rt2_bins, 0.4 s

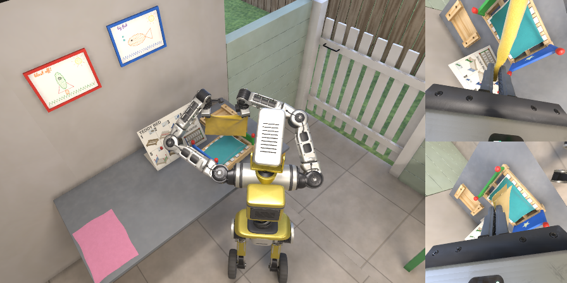R 425 122 431, 34 1 -94, -91 -25 -33, 2. L 419 323 430, 34 1 -94, -94 -2 -34, 11. Base. Camera -808 72 1606, 65 13 -75, 11 -99 -7

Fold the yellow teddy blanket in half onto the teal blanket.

0 128 128 128 128 128 128 247 128 128 128 128 128 128 238 136 129 180
